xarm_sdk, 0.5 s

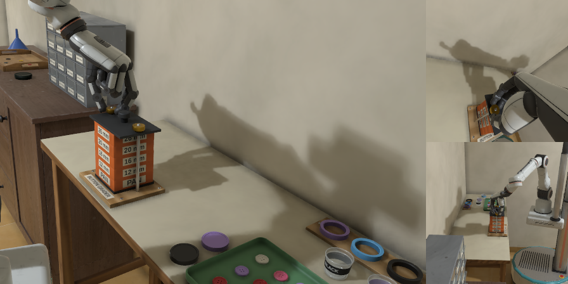R 366 511 995, 0 0 -100, 89 -45 0, 20, tips 18 46 176, 34 86 178, 9 89 178, -14 61 80, -31 60 72. Base. Camera 179 -520 1331, 40 84 -38, 92 -39 9
arm.set_servo_cartesian([366.1, 510.5, 994.7, 179.8, 0.1, 63.3])
arm.set_gripper_position(127)
arm.move_thumb(18.4, 45.9, 175.6)
arm.move_index(34.1, 86.3, 177.6)
arm.move_middle(8.8, 88.7, 177.9)
arm.move_ring(-14.3, 60.6, 79.6)
arm.move_little(-31.2, 60.0, 72.1)
base.move(0.0, 0.0, 0.0)

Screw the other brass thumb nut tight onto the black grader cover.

arm.set_servo_cartesian([366.6, 509.5, 995.0, 179.9, 0.2, 63.2])
arm.set_gripper_position(212)
arm.move_thumb(19.4, 38.3, 176.0)
arm.move_index(34.2, 94.2, 177.8)
arm.move_middle(8.6, 95.4, 178.0)
arm.move_ring(-14.2, 59.0, 83.2)
arm.move_little(-30.7, 57.4, 75.1)
base.move(-0.1, 0.2, 0.0)
